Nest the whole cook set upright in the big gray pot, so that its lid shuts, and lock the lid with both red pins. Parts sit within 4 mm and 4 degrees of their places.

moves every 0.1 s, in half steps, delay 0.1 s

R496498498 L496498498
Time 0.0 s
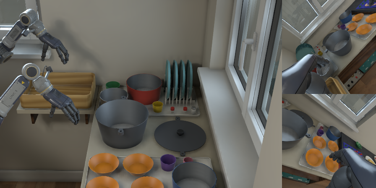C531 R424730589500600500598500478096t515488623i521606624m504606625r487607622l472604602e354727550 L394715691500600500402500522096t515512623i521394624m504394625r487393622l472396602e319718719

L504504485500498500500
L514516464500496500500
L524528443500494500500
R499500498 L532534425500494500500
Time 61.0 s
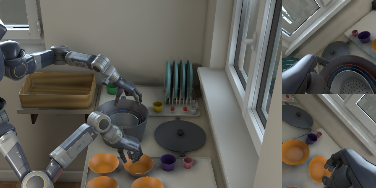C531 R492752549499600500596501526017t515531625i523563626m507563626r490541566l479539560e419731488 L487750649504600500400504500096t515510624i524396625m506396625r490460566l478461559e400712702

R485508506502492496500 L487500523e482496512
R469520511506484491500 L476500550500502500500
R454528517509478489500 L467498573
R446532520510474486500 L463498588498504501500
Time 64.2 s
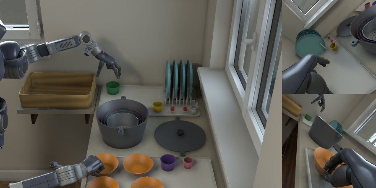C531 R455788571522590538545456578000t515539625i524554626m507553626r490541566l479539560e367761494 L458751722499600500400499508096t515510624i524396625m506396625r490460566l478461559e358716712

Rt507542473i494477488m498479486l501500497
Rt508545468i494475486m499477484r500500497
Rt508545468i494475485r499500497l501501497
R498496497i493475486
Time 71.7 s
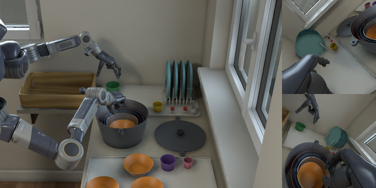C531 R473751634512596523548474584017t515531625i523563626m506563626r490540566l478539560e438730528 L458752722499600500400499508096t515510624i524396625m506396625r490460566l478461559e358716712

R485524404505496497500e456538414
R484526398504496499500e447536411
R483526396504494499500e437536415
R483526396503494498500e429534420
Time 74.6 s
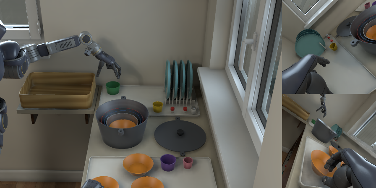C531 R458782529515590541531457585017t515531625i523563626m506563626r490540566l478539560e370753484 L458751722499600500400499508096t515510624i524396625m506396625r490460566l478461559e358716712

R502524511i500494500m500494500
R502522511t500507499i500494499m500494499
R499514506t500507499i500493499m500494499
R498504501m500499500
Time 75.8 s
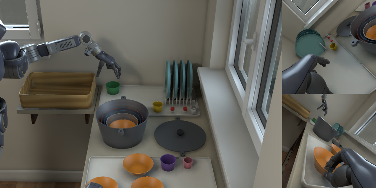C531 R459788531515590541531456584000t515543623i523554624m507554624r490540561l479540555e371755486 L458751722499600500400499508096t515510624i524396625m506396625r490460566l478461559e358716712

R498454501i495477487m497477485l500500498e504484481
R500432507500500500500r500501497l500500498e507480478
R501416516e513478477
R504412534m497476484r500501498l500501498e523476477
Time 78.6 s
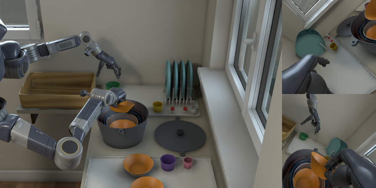C531 R474743634512593535532462587000t515544623i523554625m507555625r490543556l478542550e440721519 L458752722499600500400499508096t515510624i524396625m506396625r490460566l478461559e358716712

hold
hold
hold
R499520498499500498500
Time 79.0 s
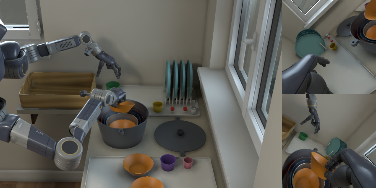C531 R475743633513593536532462587000t515544623i523554625m507555625r490543556l478542550e440721518 L458752722499600500400499508096t515510624i524396625m506396625r490460566l478461559e358716712

R501542497497500499500e497512502
R501562497496500501500t507540472e493520504
R498572497497500502500e490528507
R496574498497500502500
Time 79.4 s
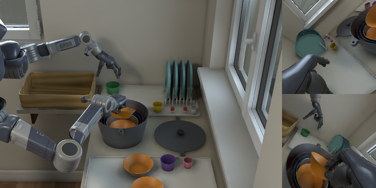C531 R475755633512594533532465588000t515544623i523554625m507555625r490543556l478542550e438725519 L458751722499600500400499508096t515510624i524396625m506396625r490460566l478461559e358716712

R499566498496500501500
R499554498496500501500
R497542499496500501500
R499532498496500501500
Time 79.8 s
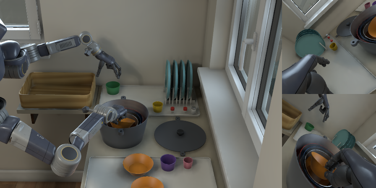C531 R475767633511595530532468589000t515544623i523554625m507555625r490543556l478542550e436730520 L458752722499600500400499508096t515510624i524396625m506396625r490460566l478461559e358716712

R499524498496500501500
R499512498497500502500
R497502499
hold
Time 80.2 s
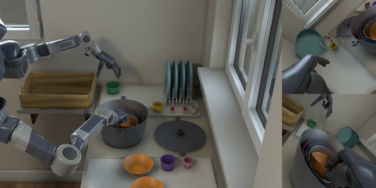C531 R475772634510596527533471590000t515544622i523554625m507554625r490543556l478542550e436731522 L458752722499600500400499508096t515510624i524396625m506396625r490460566l478461559e358716712

hold
Rt507539473m497475482
hold
hold
R498496497
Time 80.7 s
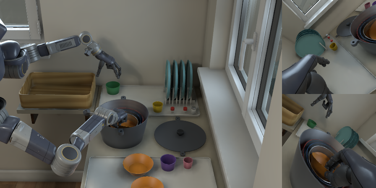C531 R475772634510596527533471590000t515544622i523554625m507554625r490543556l478542550e436731522 L458752722499600500400499508096t515510624i524396625m506396625r490460566l478461559e358716712

hold
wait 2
Rt503522489i497487494m498486492
Rt500499500i500499500m500499500
Rt500499500i500501500m501501500
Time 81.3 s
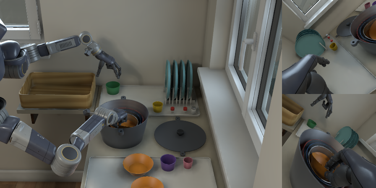C531 R475772633510596527533471590000t514543623i523555625m505554625r490543556l478542550e436731522 L458752722499600500400499508096t515510624i524396625m506396625r490460566l478461559e358716712

Rt500498500i500503500m501503500
Rt500498499i500503499m500503499
Rt500498500
Ri500501500
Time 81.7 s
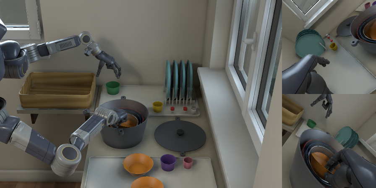C531 R475771633510596527533471590003t514540623i523558625m506557625r490543556l478542550e436731522 L458752722499600500400499508096t515510624i524396625m506396625r490460566l478461559e358716712

hold
hold
hold
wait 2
R498490497
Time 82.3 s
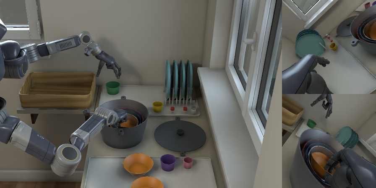C531 R475772633510596527533471590005t514538623i523559625m506558624r490543556l478542550e436731522 L458752722499600500400499508096t515510624i524396625m506396625r490460566l478461559e358716712

R498474497e508484497
R499460498e512476499
R498452504t501500500r500500501l500500501e512474504
R498444508t501498500m500501500r500499504l501497503e514470510
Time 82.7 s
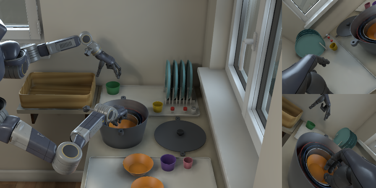C531 R475764634510596527533471590005t514539623i523559625m506558624r490543556l478542551e438727522 L458751722499600500400499508096t515510624i524396625m506396625r490460566l478461559e358716712

R501436512t500497501i500501500m500501501r500497505l500499504e516466513
R501438512t500493501i501504500m500505501r500498506l501498504e515468514
R500448510r500499503l501500505e511474512
R499466506r500500502
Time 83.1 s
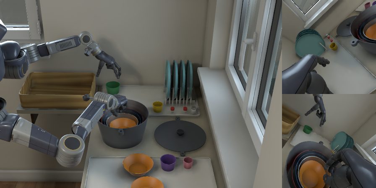C531 R476752637510596527533471590014t515533624i524562625m506562625r490540562l479539556e441720524 L458752722499600500400499508096t515510624i524396625m506396625r490460566l478461559e358716712

R500484500t500498500r500500502l500500503
Rr500500502
Rr500500502
Rr500500502l501500501
R499500484502502499500
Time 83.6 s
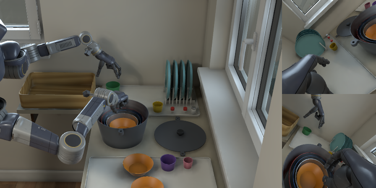C531 R476750637510596527533471590017t515531624i524562625m506563625r490540565l478539559e441719525 L458751722499600500400499508096t515510624i524396625m506396625r490460566l478461559e358716712

R504500459503504498500
R509500431503508498500
R513500412503512498500e475514428
R513504402505512497500e467516419
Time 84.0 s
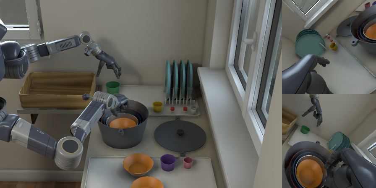C531 R477750629512595528535469588017t515531624i524562625m506563625r490540566l479539560e439721517 L458752722499600500400499508096t515510624i524396625m506396625r490460566l478461559e358716712

R514514399505512497500e456528421
R513528402505514497500e449534428
R514540406506514498500e444538439
R514550411506514498500e439540445
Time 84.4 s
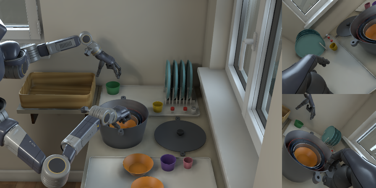C531 R481754605518593531544464582017t515531624i524562625m506563625r490540566l479539560e426729496 L458751722499600500400499508096t515510624i524396625m506396625r490460566l478461559e358716712

R514556413505514497500
R510558416505512497500
R510560416505512497500
R513558419503512498500e440530473
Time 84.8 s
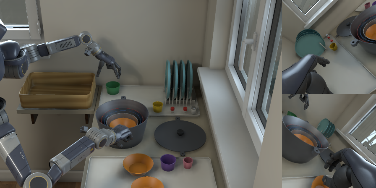C531 R485767587523591533551459576017t515531624i524562625m506563625r490540566l479539560e411739487 L458752722499600500400499508096t515510624i524396625m506396625r490460566l478461559e358716712

R511552427503512498500e449522479
R509544438503510498500
R506534452503508498500
R503520469
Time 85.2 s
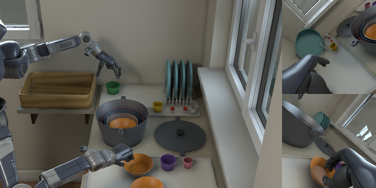C531 R487777573527590534556457570017t515531624i524562625m506563625r490540566l479539560e402743484 L458751722499600500400499508096t515510624i524396625m506396625r490460566l478461559e358716712

R500508486500502500500
hold
hold
hold
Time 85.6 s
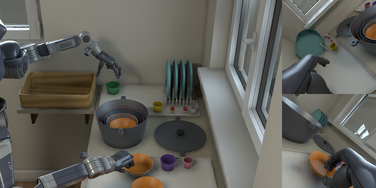C531 R488780569529590534558456569017t515531624i524562625m506563625r490540566l479539560e399745484 L458751722499600500400499508096t515510624i524396625m506396625r490460566l478461559e358716712

R502512503
R507524510
R508528512
R507526510t500503501i500497501m500495500
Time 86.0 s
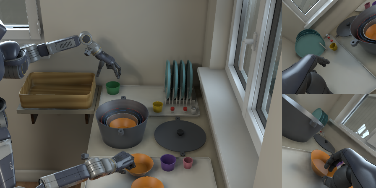C531 R489783571528590534558456569017t515531624i524562625m506563625r490540566l479539560e400746485 L458751722499600500400499508096t515510624i524396625m506396625r490460566l478461559e358716712

R506524508i500496501
R504522507t500504500i500495500m500494500
R502512503500500500500t500506500i499493500m500494500
R500502500t500506500i500493500m500494500
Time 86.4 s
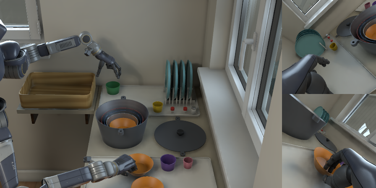C531 R490788573528590533558456569008t515534625i524558626m506558626r490540566l479539560e401748489 L458751722499600500400499508096t515510624i524396625m506396625r490460566l478461559e358716712

Rt500505500i500493500m500500499
Rt500506499
Rt502520492i497489495m499490495r500500499l500500499
Rt505537479i494480489m498480490r500500497l500500497
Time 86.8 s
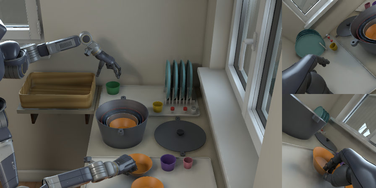C531 R490788573528590533558456569000t515539625i525553627m506556625r490540566l479539560e401748489 L458751722499600500400499508096t515510624i524396625m506396625r490460566l478461559e358716712

Rt509547466i492474484m497475485
Rr500500497l501500497
R499496498i493475486m497476485r500500497e507492496
R499476498l501501498
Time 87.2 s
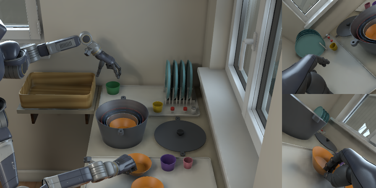C531 R490788573529590534558456569000t515541624i524551625m507553624r490540562l479539556e401748489 L458751722499600500400499508096t515510624i524396625m506396625r490460566l478461559e358716712

R497452499r500500497l500500498
R496428505
R493410512t509545468i492474485m497475484r500501497l500500498
R490402524498500501500t508543469i492473484m497474482l500501498e534456486
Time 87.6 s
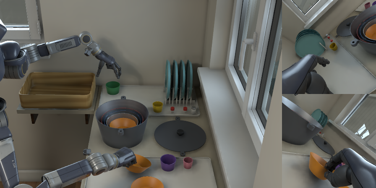C531 R490777574528590533558456569000t515543623i524553626m507554626r490540559l479539554e404744486 L458751722499600500400499508096t515510624i524396625m506396625r490460566l478461559e358716712

R486402536e543454495
R486400541e544458504
R485402542501500502500r500501499l500501499e546460510
R480408550499500503500
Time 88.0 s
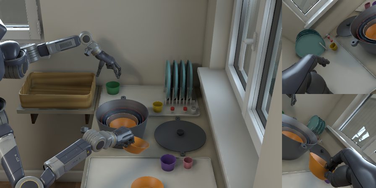C531 R488755581528590532558457569000t514543623i524552626m506554626r490541557l478540552e412734484 L458751722499600500400499508096t515510624i524396625m506396625r490460566l478461559e358716712

R477418562
R472436577t509543470r499501499l500501499
R469456589498500501500
R467478595e555484567
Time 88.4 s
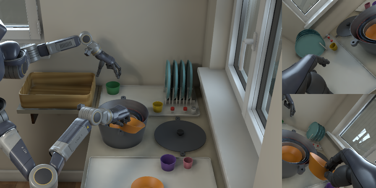C531 R482738599526591531559459570000t515543623i524552626m506554626r490542556l478542551e427726494 L458751722499600500400499508096t515510624i524396625m506396625r490460566l478461559e358716712

R465492598e549490576
R465502598500500500500e542498583
R464506597m497473481r500501500e535502587
R467514590500500500500e526504581
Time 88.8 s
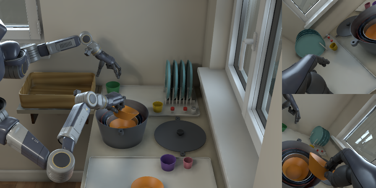C531 R476738619526592530559460570000t515543623i524552626m506554626r490542556l478542551e434725507 L458751722499600500400499508096t515510624i524396625m506396625r490460566l478461559e358716712

R472518580500500500500
R477518562
R481512544500500500500
R489504520
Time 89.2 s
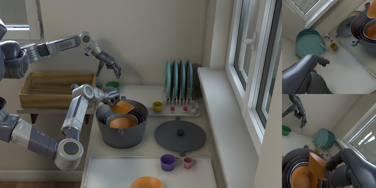C531 R470742635525592530559461571000t515543623i524552626m507554626r490543556l478542551e439726523 L458752722499600500400499508096t515510624i524396625m506396625r490460566l478461559e358716712

R497500502
hold
Rt509543471m497472480
R498502497
